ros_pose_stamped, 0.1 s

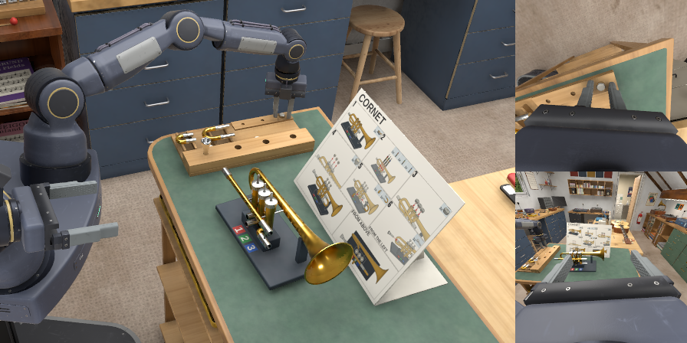R 292 -262 399, 86 48 -15, 50 -86 13, 110. L 577 553 30, 0 0 -100, 100 4 0, 27. Base. Camera 541 -982 1130, -1 76 -65, 99 7 7
right_pose: {position: {x: 0.2919, y: -0.2623, z: 0.3987}, orientation: {x: -0.718, y: -0.240, z: -0.641, w: 0.123}}
right_gripper: {position: 0.1100}
left_pose: {position: {x: 0.5775, y: 0.5534, z: 0.0303}, orientation: {x: -0.693, y: -0.721, z: 0.001, w: 0.001}}
left_gripper: {position: 0.0275}
base: {forward: 0.0000, left: 0.0000, turn_left: 0.000}

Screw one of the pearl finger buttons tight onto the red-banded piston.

right_pose: {position: {x: 0.2918, y: -0.2623, z: 0.3987}, orientation: {x: -0.718, y: -0.239, z: -0.642, w: 0.123}}
left_pose: {position: {x: 0.5777, y: 0.5535, z: 0.0303}, orientation: {x: -0.693, y: -0.721, z: 0.002, w: 0.001}}
left_gripper: {position: 0.0084}
